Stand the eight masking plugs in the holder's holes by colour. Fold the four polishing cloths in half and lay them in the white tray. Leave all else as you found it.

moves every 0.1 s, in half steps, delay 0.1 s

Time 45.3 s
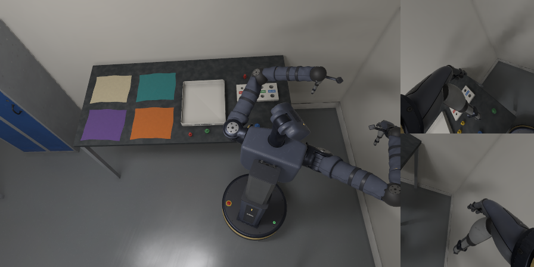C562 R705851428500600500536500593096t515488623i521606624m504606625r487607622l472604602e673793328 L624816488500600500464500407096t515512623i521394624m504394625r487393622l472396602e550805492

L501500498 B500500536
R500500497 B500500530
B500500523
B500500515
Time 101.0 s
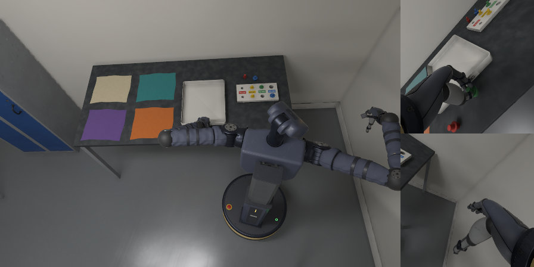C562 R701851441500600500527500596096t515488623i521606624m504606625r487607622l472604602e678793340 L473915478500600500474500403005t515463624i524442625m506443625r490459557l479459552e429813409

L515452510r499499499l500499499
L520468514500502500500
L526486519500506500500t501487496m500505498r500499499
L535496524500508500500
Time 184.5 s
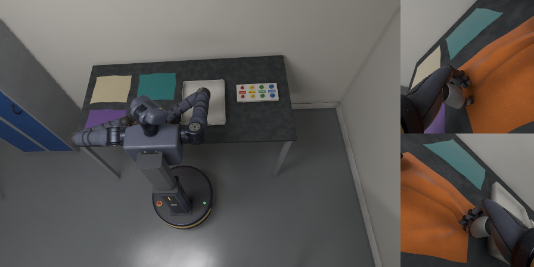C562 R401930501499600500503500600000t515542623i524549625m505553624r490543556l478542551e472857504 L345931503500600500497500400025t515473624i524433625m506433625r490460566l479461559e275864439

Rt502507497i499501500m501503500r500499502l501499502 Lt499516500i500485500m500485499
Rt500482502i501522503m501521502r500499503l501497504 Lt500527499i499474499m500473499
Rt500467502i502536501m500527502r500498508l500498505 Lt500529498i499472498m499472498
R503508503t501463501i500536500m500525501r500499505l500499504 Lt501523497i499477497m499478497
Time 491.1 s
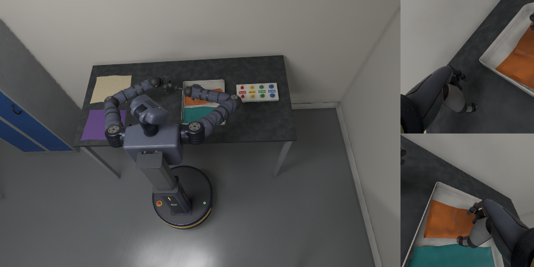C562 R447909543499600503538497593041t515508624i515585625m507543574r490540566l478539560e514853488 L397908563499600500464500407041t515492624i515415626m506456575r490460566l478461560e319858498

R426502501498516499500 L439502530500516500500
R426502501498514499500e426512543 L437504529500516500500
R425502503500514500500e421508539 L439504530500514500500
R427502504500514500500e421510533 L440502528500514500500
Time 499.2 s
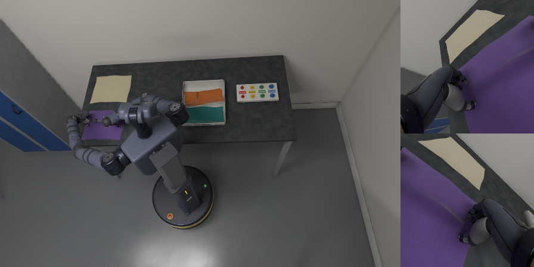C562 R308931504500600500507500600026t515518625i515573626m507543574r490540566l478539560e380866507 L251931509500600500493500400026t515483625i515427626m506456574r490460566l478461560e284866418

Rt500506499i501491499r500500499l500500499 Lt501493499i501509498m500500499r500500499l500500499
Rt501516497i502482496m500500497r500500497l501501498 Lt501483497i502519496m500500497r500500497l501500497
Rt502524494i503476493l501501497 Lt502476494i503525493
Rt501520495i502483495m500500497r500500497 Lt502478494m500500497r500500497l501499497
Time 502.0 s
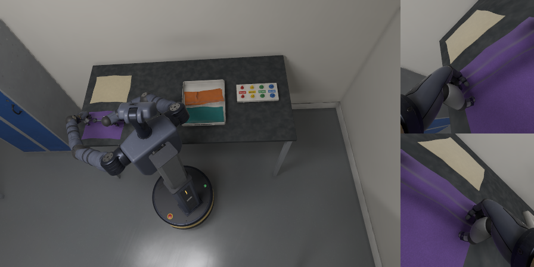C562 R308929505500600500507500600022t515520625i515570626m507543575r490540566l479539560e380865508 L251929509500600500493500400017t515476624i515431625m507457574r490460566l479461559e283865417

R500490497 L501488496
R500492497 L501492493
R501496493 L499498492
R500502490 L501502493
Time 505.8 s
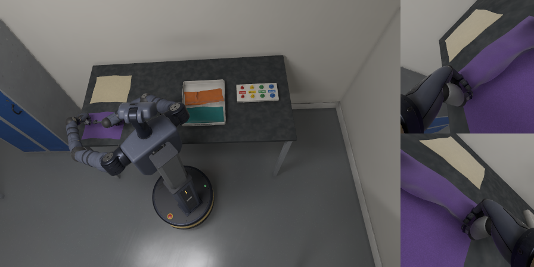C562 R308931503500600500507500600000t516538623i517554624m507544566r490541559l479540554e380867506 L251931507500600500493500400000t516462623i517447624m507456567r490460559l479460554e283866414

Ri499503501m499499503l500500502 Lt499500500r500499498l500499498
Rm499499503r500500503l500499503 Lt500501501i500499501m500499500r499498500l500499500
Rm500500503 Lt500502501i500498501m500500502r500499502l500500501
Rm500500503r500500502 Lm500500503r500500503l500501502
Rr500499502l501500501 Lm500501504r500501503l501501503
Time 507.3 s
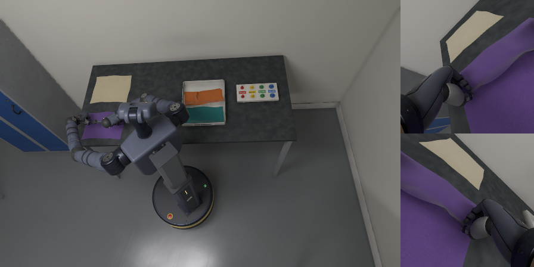C562 R308930503500600501507499600000t515536624i516557625m506543573r490540565l479539558e380866506 L251930507500600501493501400000t515465624i517444626m507457573r490459565l479461558e282866414

Lr500500501
hold
Rt500499500i500502500
R500498497503500500500t500491500i499510500 L500498497t500509500i499491500
R499498494504500501500t500489500i499511500 L501498493503500500500t500511500i499489500e493496486
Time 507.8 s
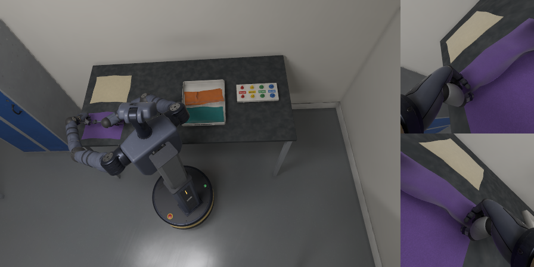C562 R308930503500600502507498600004t515533624i516560625m506544575r490540566l478539559e379866506 L251930507500600501493501400003t515467624i516440625m507457574r490460566l479461559e282866413

R501498493506500499500i499509500 L500498490506500499500
R501498493507500498500 L500498487506500499500
R499500494506500499500 L500498487506500499500
R500504497 L502498491506500499500
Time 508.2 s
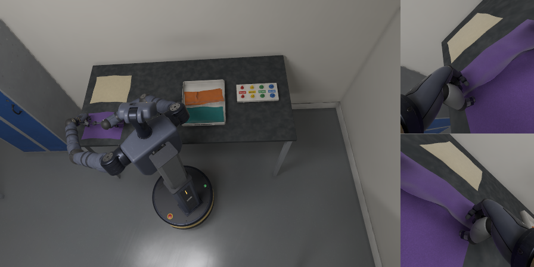C562 R308929501501600506507494600020t515523624i515571625m506544575r490540566l478539559e378866504 L251929504500600506493506400019t515477624i515429625m507457574r490460566l479461559e281866408

R503506500 L501502496
R503506500 L501506498
R500506500 L502508501
R500504500 L500506500
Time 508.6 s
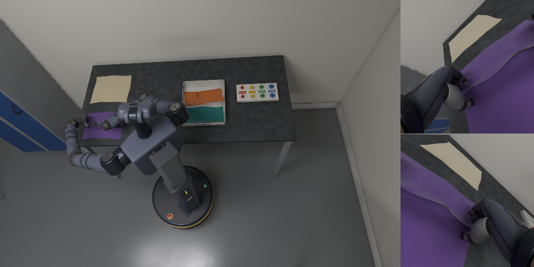C562 R308930501500600507507493600020t515522624i515571625m506544575r490540566l478539559e378867504 L252930504500600507493507400019t515478624i515429625m507457574r490460566l479461559e281867407

R502504501 L499504502
R500504503
R499504507 L501502506
R500504510 L501502511
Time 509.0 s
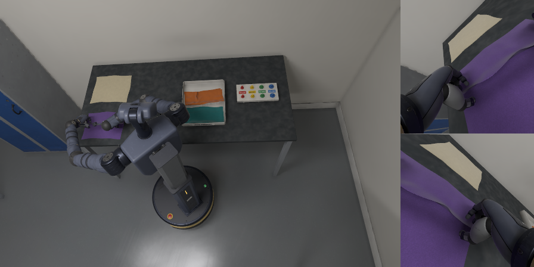C562 R308930502500600506507494600020t515522624i515571625m506544575r490540566l478539559e379867504 L252930504500600507493507400020t515478624i515429625m507457574r490460566l479461559e281867408

R500504513 L500502516
R500504516 L499504517
R500504518 L500504518
R502504520t501505500 L501504521t500496500
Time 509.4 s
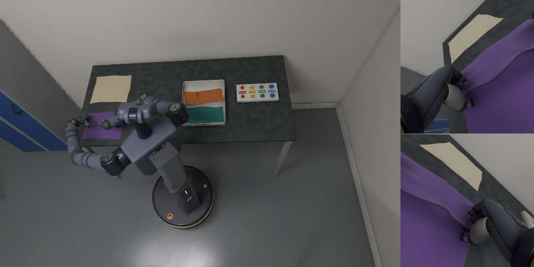C562 R308930503500600506507494600024t514519625i515571625m506544575r490540566l478539559e379867505 L252930506500600507493507400023t515481625i515429625m507457574r490460566l479461559e282867412

R500504518e502492507 L501504521t500495500
R500504516t501507499 L500504518t500493499
R501504511 L500504513t500492499i500499500
R501504508t502508499 Lt500492499
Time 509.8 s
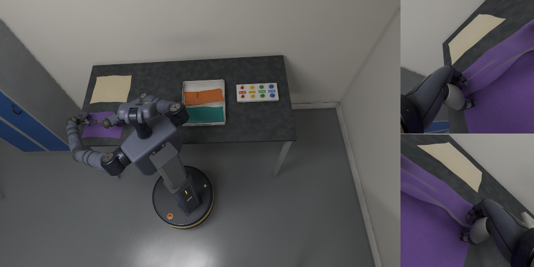C562 R308930506500600506507494600022t515520625i515571625m506544575r490540566l478539559e379866506 L252930510500600507493507400021t515479625i515429625m507457574r490460566l479461559e284867416

Rt501507499
hold
hold
hold
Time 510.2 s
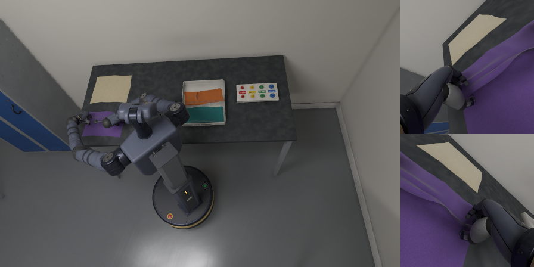C562 R308930506500600506507494600018t515524624i515571625m506544575r490540566l478539559e379866506 L252930510500600507493507400018t515476624i515429625m507457574r490460566l479461559e284867416

hold
Rt501502500
Lt500498499
Rt500502500
Rt500501500
Lt500499500
Rt500501500
Lt500499500
R500504500t500501500 L500502497t501500500
R501504496t500501500 L499502492
R499504492t500499500 L499502486
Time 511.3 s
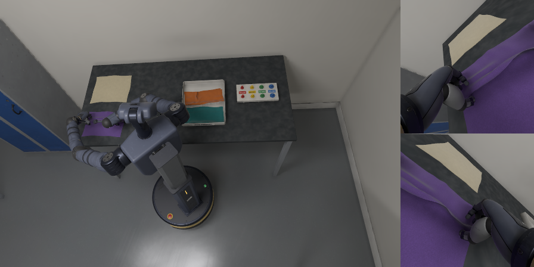C562 R308930506500600506507494600018t515524624i515571625m506544575r490540566l478539559e379866506 L252930510500600507493507400018t515475624i515429625m507457574r490460566l479461559e283867415

R499504489 L500502482t500502501
R500502487 L500500482
R500502484t500495501 L498500483t500504501
R500502487t499494501 L499502486
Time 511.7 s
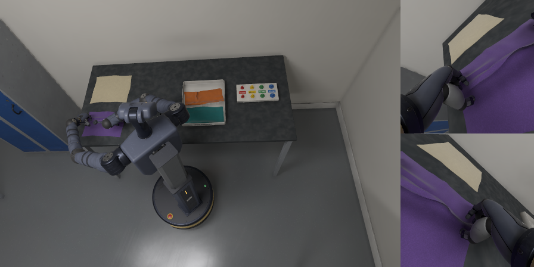C562 R308931504500600507507493600016t515527624i515571625m506544575r490540566l478539559e379866505 L252930506500600507493507400018t515475624i515429625m507457574r490460566l479461559e282868410

R500502490t499493501 L500502487t500504501
R500502490t499493501
R499502492t499492501 L499502494t500505501
L499500494
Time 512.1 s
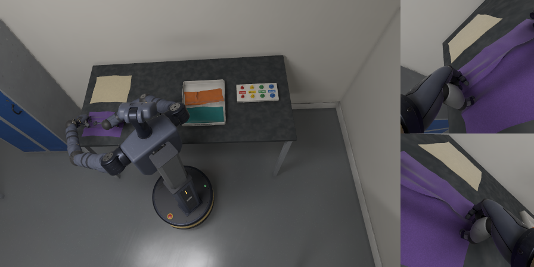C562 R308930503500600507507493600018t515525624i515571625m506544575r490540566l478539559e379866505 L252930504500600507493507400018t515475625i515429625m507457574r490460566l479461559e281868408

R499502494t499492501 L498496496t500506500
R499500494 L498494499
R499496494 L499494502498500499500
R500496497t500494501 L501496506497500500500t500499500
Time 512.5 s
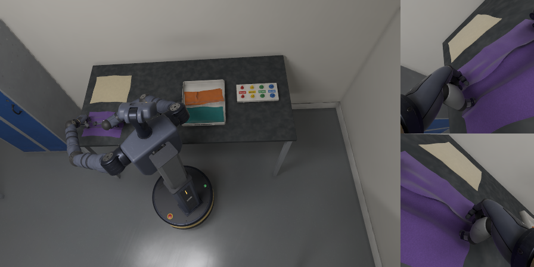C562 R308930502501600507507493600021t515521624i515571625m506544575r490540566l478539559e378866505 L251930504501600506493506400023t515481625i515429625m507457574r490460566l479461559e281867407

R500496500t500498500 L502498510494500501500t500497500
R499498504494500501500t501503499 L501500511494500501500
R499500507492500501500t501505499 L500500516494500501500
R501500508492500501500 L501502514494500501500
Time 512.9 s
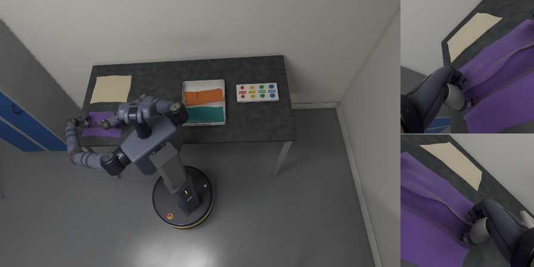C562 R308930502500600503507497600023t515520624i515571625m506544575r490540566l478539559e379866506 L251929506501600502494502400020t515478625i515429625m507457574r490460566l479461559e282866412

R502500507494500501500 L500502510496500502500
R502500504497500500500 L499502504
hold
hold
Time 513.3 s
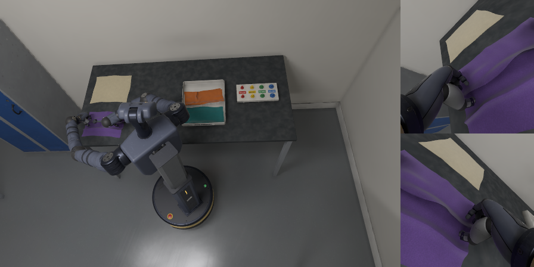C562 R308930504500600500507500600021t515522624i515571625m506544575r490540566l478539559e380866507 L251930507500600500493500400020t515478625i515429625m507457574r490460566l479461559e283866415

hold
hold
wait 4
R500504500 L500502500
R500506500 L500504500
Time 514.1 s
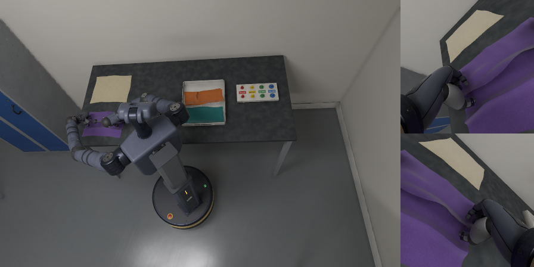C562 R308930503500600500507500600021t515522624i515571625m506544575r490540566l478539559e380866507 L251930507500600500493500400020t515478625i515429625m507457574r490460566l479461559e283866415

L502504501498500499500
hold
hold
hold
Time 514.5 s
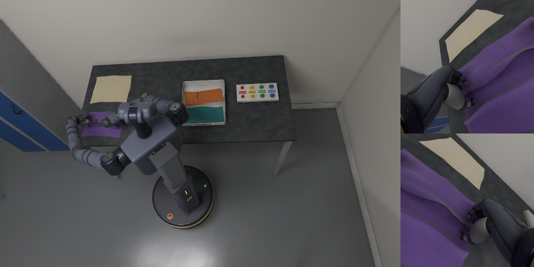C562 R308931503500600500507500600021t515522624i515571625m506544575r490540566l478539559e380866506 L251931507500600500493500400020t515478625i515429625m507457574r490460566l479461559e283866416

R500500500t500504500i500496500 Lt500495500i500505500
hold
Ri500496500 Lt500495500i500505500
Rt500503500i500496500 Lt500495500i500506500
Rt500503500i500496500 Lt500495500i500506500
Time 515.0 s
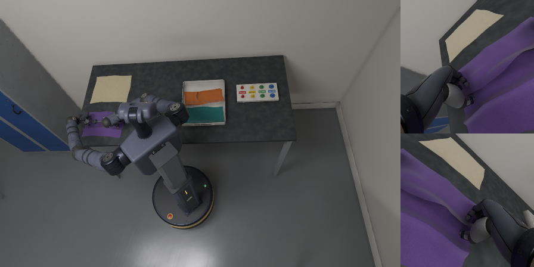C562 R308931503500600500507500600015t515526624i515567625m506543575r490540566l478539559e380866506 L251931508500600500493500400012t515472625i515434626m507457574r490460566l479461559e283866416

Rt500504500i500496500 Lt500495500i501506500
Ri500496500 Lt500495500i501507500
Rt499504500i500496500 Lt500495500i501507500
Rt499504500i500495500 Lt500495500i501508500
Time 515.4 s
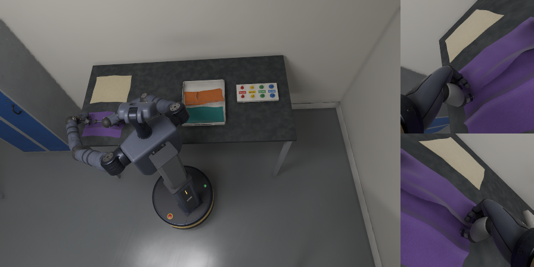C562 R308931503500600500507500600007t515530624i515561625m506543575r490540566l478539559e380866506 L251930508500600500493500400001t515465625i516441626m507457574r490460566l479461559e283866416

Rt500504500i501495500 Lt500495500i501508499
Rt500504500i500495500 Lt500495500i501509499
Rt500504500i500495500 Lt500495500i501508498
Rt500504500i501494500 Lt500494499i501507498
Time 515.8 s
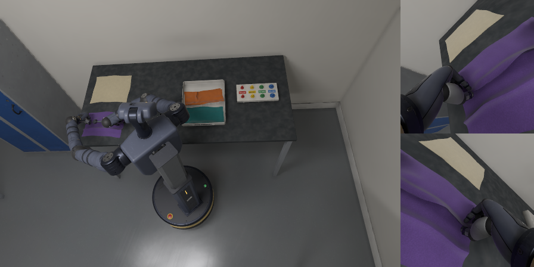C562 R308931503500600501507499600001t515534624i516557626m506543575r490540566l478539559e380866506 L251930507500600500493500400000t515463625i516447626m507457574r490460566l479461559e283866416

Rt500504500i501494499 Lt500493499i501504499
Rt500504500i501493499 Lt500490497i501508498m500500499r500500499
Rt500505500i501494498 Lt501484495i502514495m500500497r500500497l500500498
Rt500506500 Lt501482493i503518493l501500497
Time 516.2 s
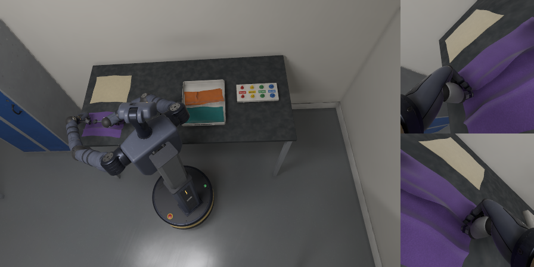C562 R308931503500600501507499600000t515537625i517552626m506543575r490540566l478539559e380866506 L251930507500600500493500400000t515462625i516447626m507457573r490460565l478461559e283866416

R498502499t500507500i501495499 Lm500500497r500500497
Rt500506498i500496499 Lm500500497r500500497l501499498
R500504500t501511496i502489497m500500498r500500498l501500499 Lm500500497r500500497l500500498
Rt502517494i503483494m500500497r500500497l501500497 Lm500500497r500500497l500500498
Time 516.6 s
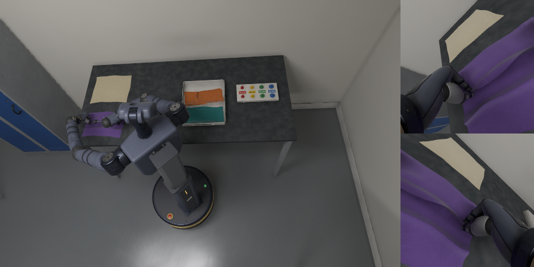C562 R308931503500600500507500600000t515538625i516553626m506543574r490540565l478539559e380866506 L251930508500600500493500400000t515462625i517448626m507457569r490460561l479460555e283866416

Rt502518493i503483493m500500497 Lm500500497r500500497l500500498
Ri502483493m500500497r500500497l501500497 Lm500500497l500499498
Rm500500497r500500497 Lm500500497r500499497l500499498
Rm500500497l500500498 Lm500500497l500499498
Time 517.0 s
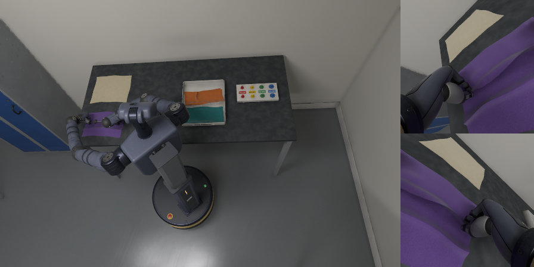C562 R308931503500600500507500600000t515538625i517552626m506544570r490540562l479540556e380866506 L251930507500600500493500400000t515462625i517448626m507456565r490459558l479459553e283866416

Rm500500497r500501497l500500498 Lm500499498
Rm500500497l500500498 Lr499499499l500499499
Rm500500497r500501497l500501498 Lm500499499
Rm500500497l500501498 Lr499499499
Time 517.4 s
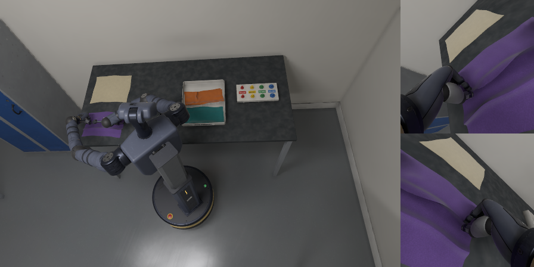C562 R308931503500600500507500600000t515538625i517552626m506544566r490541558l478540553e380866506 L251930507500600500493500400000t515462625i517448626m507455563r490458556l478458551e283866416

Rm500500497r500501498 Lr500498499
Rm500501498l500501499
Rr500501499l500501499
R502500501m500501499r500501499 L500500500
R502496501 L500496500
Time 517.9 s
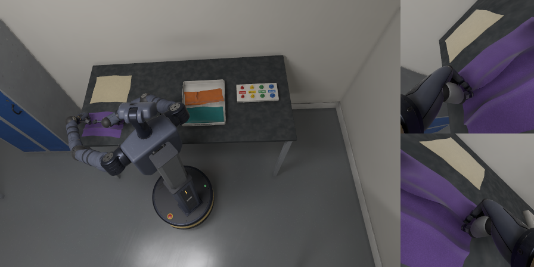C562 R308931503500600500507500600000t515538625i517552626m506545563r490542556l478541551e380866506 L251930507500600500493500400000t515462625i517448626m507455563r490457556l478458551e283866416

R500494500r500501499 L500492500
R500490500 L500490500
R501488498 L500488500
R500486500 L500486500
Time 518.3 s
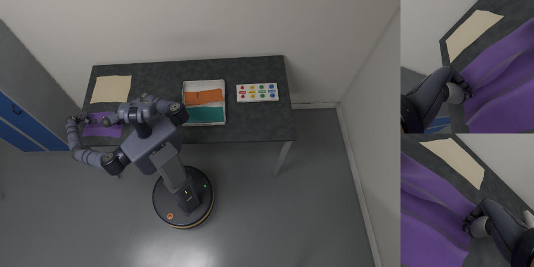C562 R308929503500600500507500600000t515538625i517552626m506545563r490543556l478542551e380866507 L251929507500600500494500400000t515462625i517448626m507455563r490457556l478458551e283865415

R500484500 L500484500
R500484500 L500484500
R500484500 L501482498
R500480500 L501480498
